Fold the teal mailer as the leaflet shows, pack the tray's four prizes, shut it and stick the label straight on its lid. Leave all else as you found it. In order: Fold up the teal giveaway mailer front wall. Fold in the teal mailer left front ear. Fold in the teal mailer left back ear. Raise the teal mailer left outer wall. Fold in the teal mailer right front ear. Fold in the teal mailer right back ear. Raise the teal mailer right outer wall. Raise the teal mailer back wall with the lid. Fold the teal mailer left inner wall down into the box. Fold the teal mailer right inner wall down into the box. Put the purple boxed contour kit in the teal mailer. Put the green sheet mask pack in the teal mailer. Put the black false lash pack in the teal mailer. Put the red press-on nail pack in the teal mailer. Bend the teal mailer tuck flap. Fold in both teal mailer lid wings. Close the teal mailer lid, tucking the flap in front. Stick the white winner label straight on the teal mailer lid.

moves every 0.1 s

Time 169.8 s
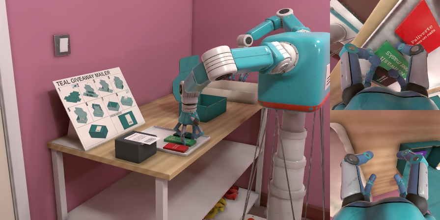C516 R600595743482596481405478480070t500459623i541500623m500542623r459500623e671514779 L526631594500600500449500414061t500538623i519500591m500464623r480500591e545544532

L487498507
L488499507
L490500506
L492499504
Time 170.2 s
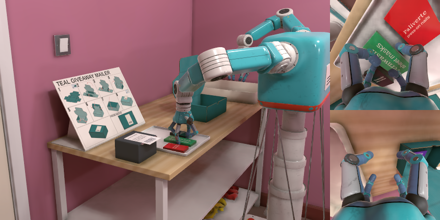C516 R600595743482596481405478480070t500459623i541500623m500542623r459500623e671514779 L520631597500600500449500414061t500538623i519500591m500464623r480500591e542545536

L495499503
L498500502
hold
hold
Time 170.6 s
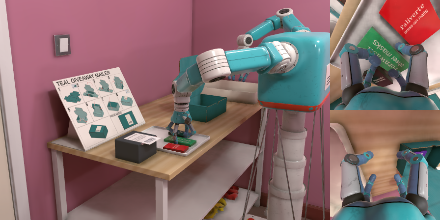C516 R600595743482596481404478480070t500459623i541500623m500542623r459500623e671514779 L518631598500600500449500414061t500538623i519500591m500464623r480500591e542546537

hold
Lt500490500m500512501
hold
L500498499t500492500m500512500
Lt500490499m500513499
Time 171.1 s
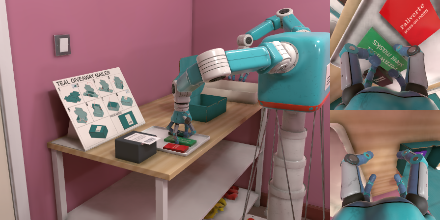C516 R600595743482596481405478480070t500459623i541500623m500542623r459500623e671514779 L518631598500600501449500414052t500533624i519500591m500467625r480500591e542545537

L500500499499500500500t500486497m500515498
Lt500482495
Lt500480493
Lt500478491
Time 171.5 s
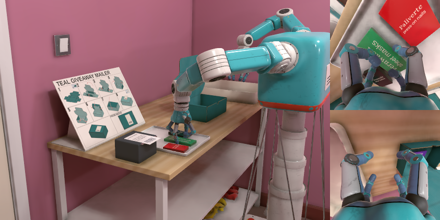C516 R600595743482596481405478480070t500459623i541500623m500542623r459500623e671514779 L518631598500600500449500414051t500531624i519500591m500467626r480500591e542545537

Lt500477489
hold
hold
L501492500
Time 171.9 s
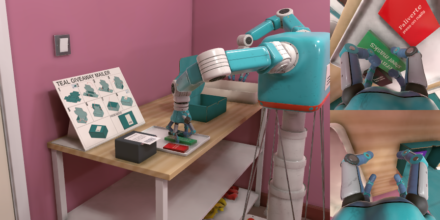C516 R600595743482596481405478480070t500459623i541500623m500542623r459500623e671514779 L518631598500600500449500414050t500525622i519500591m500462627r480500591e542545537

L502483502
L504475509500495501500
L507474517500490500500
L510479524500486500500
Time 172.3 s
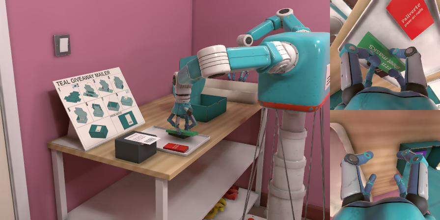C516 R600595743482596481404478480070t500459623i541500623m500542623r459500623e671514779 L519623601499600500454500411050t500521620i519500591m500458628r480500591e541542537

L511486530500484500500
L512489531500483500500
L512489531500482500500
L512490531500482500500
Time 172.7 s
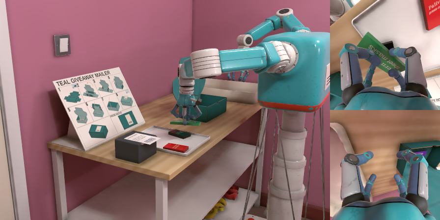C516 R600595743482596481404478480070t500459623i541500623m500542623r459500623e671514779 L525617616500600500480500402050t500521620i519500591m500458628r480500591e536546546

L512491531500482500500
L512490531500482500500
L512490531500482500500e488504528
L513490531501482501500
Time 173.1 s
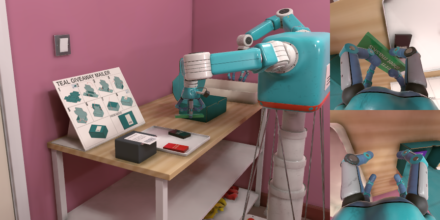C516 R600595743482596481404478480070t500459623i541500623m500542623r459500623e671514779 L530613629500600499507499400050t500521620i519500591m500458628r480500591e530549557

L513490531501483501500
L512490531500483500500
L512491532500482500500
L513492535501482500500
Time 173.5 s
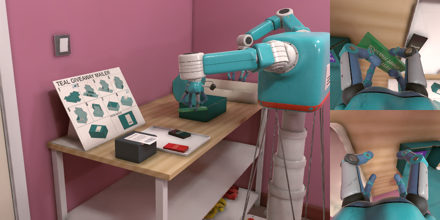C516 R600595743482596481404478480070t500459623i541500623m500542623r459500623e671514779 L535609644500600500534500406050t500521620i519500591m500458628r480500591e526551572

L514492539501482500500
L514494542500484500500
L514496545500485500500
L514497546501486500500
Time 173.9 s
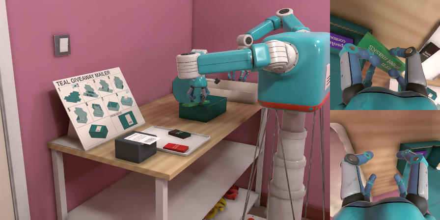C516 R600595743482596481404478480070t500459623i541500623m500542623r459500623e671514779 L541607662500600500556499417050t500521620i519500591m500458628r480500591e525554591

L513498546501487501500e507500548
L513498546500487501500
L513497545500487500500
L513498542501488500500
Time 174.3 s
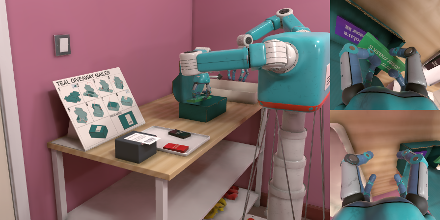C516 R600595743482596481404478480070t500459623i541500623m500542623r459500623e671514779 L546607680500600499570499429050t500521620i519500591m500458628r480500591e530554612

L512498539501490501500
L510498534501491501500
L509498529501492500500
L507498523501493500500
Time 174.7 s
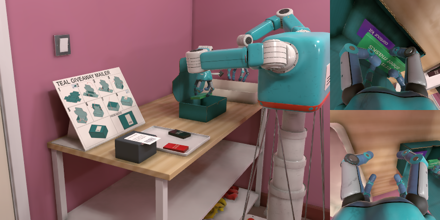C516 R600595743482596481404478480070t500459623i541500623m500542623r459500623e671514779 L552607698500600500581499442050t500521620i519500591m500458628r480500591e537554627

L506497518501495500500
L504498510
L502499502500499501500
L500499499
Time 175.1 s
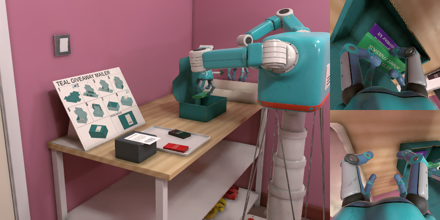C516 R600595743482596481404478480070t500459623i541500623m500542623r459500623e671514779 L553607703500600500584500446050t500521620i519500591m500458628r480500591e540554632

hold
hold
L501505499
L500514499
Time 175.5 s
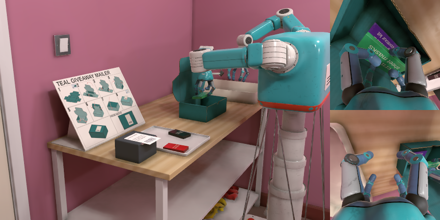C516 R600595743482596481404478480070t500459623i541500623m500542623r459500623e671514779 L553609703500600500584500446050t500521620i519500591m500458628r480500591e540554632

L500521499
L501525500
L501525500e503511501
L501523499
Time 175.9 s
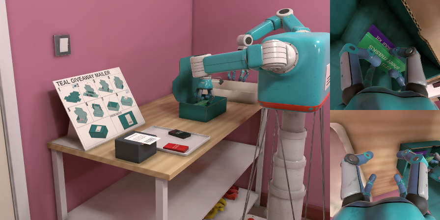C516 R600595743482596481404478480070t500459623i541500623m500542623r459500623e671514779 L553619703500600500584500446050t500521620i519500591m500458628r480500591e541560632

L500519499
L501516499
L501512499
L501509500
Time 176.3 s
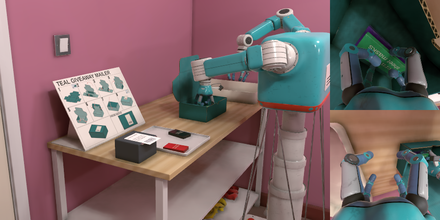C516 R600595743482596481404478480070t500459623i541500623m500542623r459500623e671514779 L553627703500600500584500446050t500521620i519500591m500458628r480500591e542564632

L500504500
hold
hold
Lt500509501m500507498
Lt500523501m500492497
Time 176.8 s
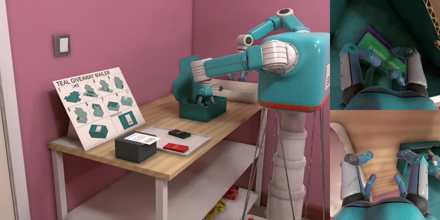C516 R600595743482596481405478480070t500459623i541500623m500542623r459500623e671514779 L553628703499600500584501446050t500521620i519500591m500458628r480500591e543564632

Lt500523501m500492497
Lt500522499m500492496
Lt500504500m500501497
Lt500496501m500507498
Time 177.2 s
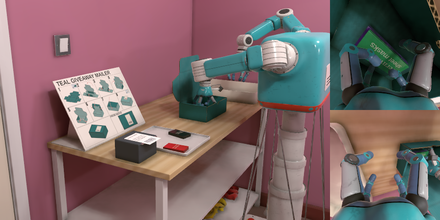C516 R600595743482596481404478480070t500459623i541500623m500542623r459500623e671514779 L553628703500600500584500446081t500547621i519500591m500453624r480500591e543565632

Lt500493502
Lt500495501m500505500
Lt500498501
hold
